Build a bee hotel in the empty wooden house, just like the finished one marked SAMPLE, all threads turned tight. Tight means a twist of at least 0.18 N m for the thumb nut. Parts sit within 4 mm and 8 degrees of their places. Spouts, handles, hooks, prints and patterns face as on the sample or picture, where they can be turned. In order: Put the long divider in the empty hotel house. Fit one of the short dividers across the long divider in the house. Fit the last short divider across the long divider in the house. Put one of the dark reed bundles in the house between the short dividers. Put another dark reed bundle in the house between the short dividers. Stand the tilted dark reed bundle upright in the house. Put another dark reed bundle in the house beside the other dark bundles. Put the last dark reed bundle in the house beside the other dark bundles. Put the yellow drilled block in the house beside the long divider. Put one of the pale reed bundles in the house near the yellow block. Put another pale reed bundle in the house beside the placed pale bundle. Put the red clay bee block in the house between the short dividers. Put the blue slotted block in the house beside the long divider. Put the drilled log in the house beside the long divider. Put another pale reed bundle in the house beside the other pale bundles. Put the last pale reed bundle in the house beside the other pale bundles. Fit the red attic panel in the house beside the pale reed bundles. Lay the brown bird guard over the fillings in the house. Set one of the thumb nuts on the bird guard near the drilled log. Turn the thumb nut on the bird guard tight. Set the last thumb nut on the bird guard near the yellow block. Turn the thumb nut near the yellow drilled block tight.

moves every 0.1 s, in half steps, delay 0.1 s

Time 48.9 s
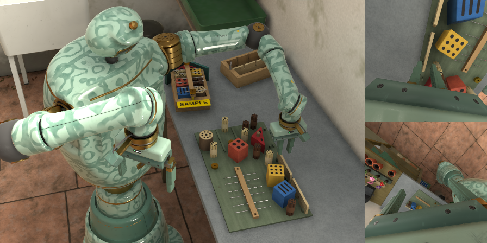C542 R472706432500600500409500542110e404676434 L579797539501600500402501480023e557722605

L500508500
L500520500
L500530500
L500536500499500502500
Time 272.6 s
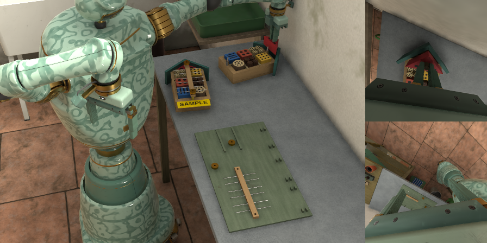C542 R450706476500600500413500550110e382675484 L594787700500600500538500408011e522731690

L500510500
L500510500
L499510502
L499508502
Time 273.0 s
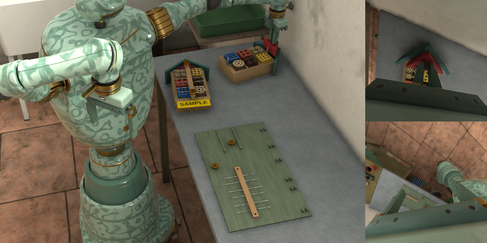C542 R450706476500600500413500550110e382675484 L594789700500600500538500407011e522731690

L500508500
L500510500
L500510500
L498510499
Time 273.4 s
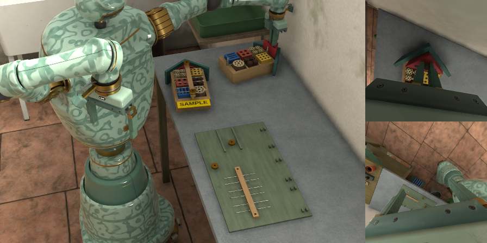C542 R450706476500600500413500550110e382675484 L594792700500600500538500408011e522731690

L497510501
L499510502
L500510500
L500508500
